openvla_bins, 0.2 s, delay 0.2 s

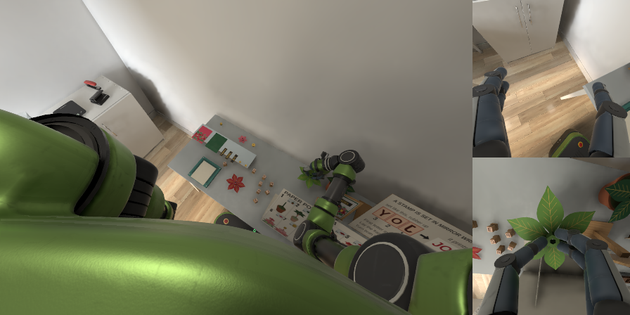R 401 93 845, 3 43 90, 94 29 -17, 12, tips 0 -14 145, 12 14 146, -12 16 146. L -621 81 784, -29 -28 92, 90 -41 16, 126, tips 0 75 145, 12 -74 147, -12 -74 147. Base. Camera 1013, 0 -43 -90

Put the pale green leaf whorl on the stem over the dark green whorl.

140 122 110 128 140 153 0 128 128 128 128 128 128 128 128 128 128 128 128 128 128 128 255 128 128 128 128 128 128 128 128 128 128 128 128
